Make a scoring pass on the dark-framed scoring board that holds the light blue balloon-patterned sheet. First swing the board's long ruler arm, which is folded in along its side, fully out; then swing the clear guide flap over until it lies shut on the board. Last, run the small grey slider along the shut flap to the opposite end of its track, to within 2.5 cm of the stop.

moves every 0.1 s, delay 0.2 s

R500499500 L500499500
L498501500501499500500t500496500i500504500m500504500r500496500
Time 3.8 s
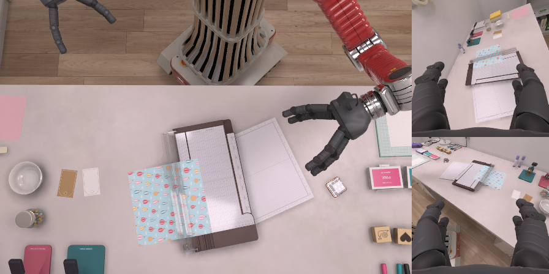C579 R426692358548554431419496441126t518426647i518574647m482574647r482426647e411717457 L558682286419545461481542589126t518574647i518426647m482426647r482574647e619718360

L494505499502497500500t500493500i500508500m500508500r500492500
R501498501 L487512497505494500500t500490500i500510500m500510500r500490500
L478519494508491501500t500490500i500510500m500510500r500490500
L471525493510489501500t500491500i500510500m500510500r500490500
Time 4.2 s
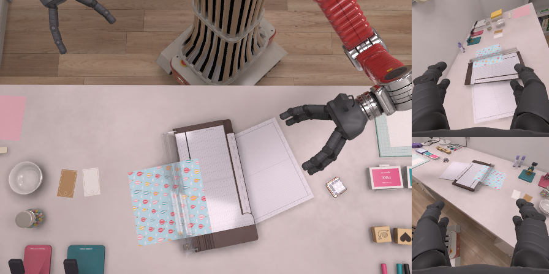C579 R426693358548554431419497441126t518426647i518574647m482574647r482426647e411717457 L556684285421545460478540589121t518569647i518432647m482432647r482568647e619719360

L468529492512487500500t500493500i500511500m500511500r500489500
L467532492513485500500t500495500i500511500m500511500r500489500
L468533492512485501500t500495500i500511500m500511500r500489500
L469534492512486501500t500494500i500511500m500511500r500489500
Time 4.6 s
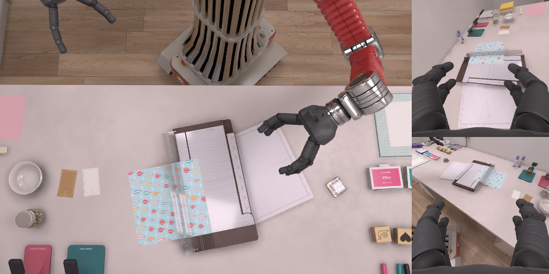C579 R426692358548554431419497441126t518426647i518574647m482574647r482426647e411717457 L544696282428552455463526589097t518557647i518445647m482445647r482555647e618720361

L469536492513486501500t500493500i500509500m500509500r500491500e486508491
L471536492513485500500t500492500i500505500m500505500r500495500e483510490
L473538493513485500500t500491500i500503500m500503500r500497500e480511491
L476539494512485500500t500502500i500502500m500502500r500498500e479512494
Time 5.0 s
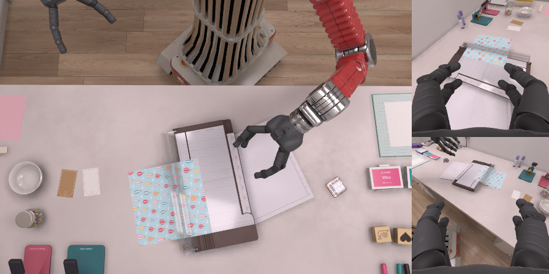C579 R426692358548554431419497441126t518426647i518574647m482574647r482426647e411717457 L531711278436560451445510583077t518550647i518457647m482457647r482543647e614722358

L478542494512485501500t500493499i500518497m500518497r500482497e477514496
L483539495511487501500t500500499i500501500m500501500r500499500e478514499
L487536497510489501500t500496500e480513502
L492527498507493500500t500498500e486510504
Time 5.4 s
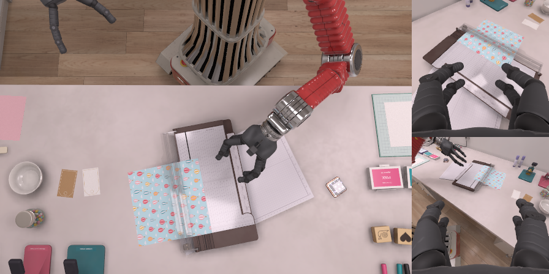C579 R426692358548554431419497441126t518426647i518574647m482574647r482426647e411717457 L522728275447568450429496570062t518544647i518466646m482466646r482534646e605727355

L495520500
L499510500
L500504501
hold
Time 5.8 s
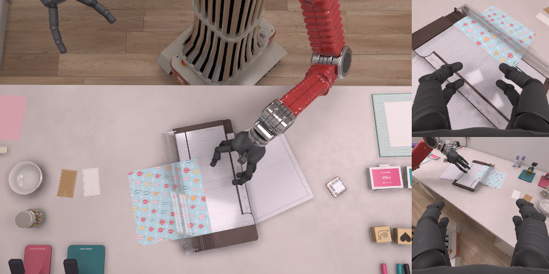C579 R426692358548554431419497441126t518426647i518574647m482574647r482426647e411717457 L519739274451572452423490563066t518541646i518460647m482460647r482540647e599731356

hold
hold
hold
hold
L501497500500499500500
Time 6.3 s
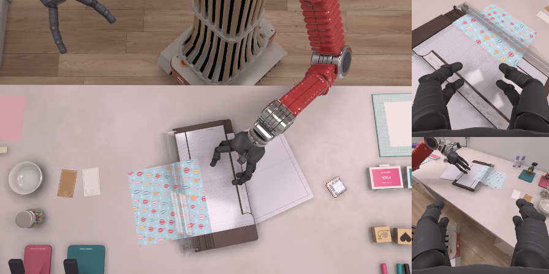C579 R426692358548554431419497441126t518426647i518574647m482574647r482426647e411717457 L519740274451572451423490563066t518541646i518459647m482459647r482541647e599732357

hold
hold
hold
hold
L501501501
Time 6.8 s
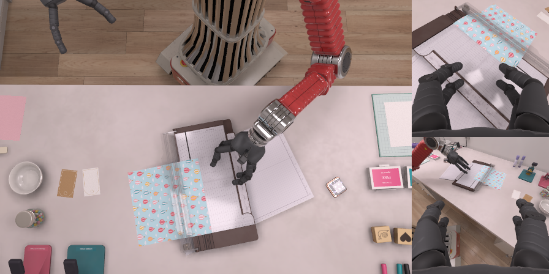C579 R426692358548554431419497441126t518426647i518574647m482574647r482426647e411717457 L519739274451572451423490563066t518541646i518459647m482459647r482541647e599732356

L501504501
L501505501
L500505501
L500505501
L500505500
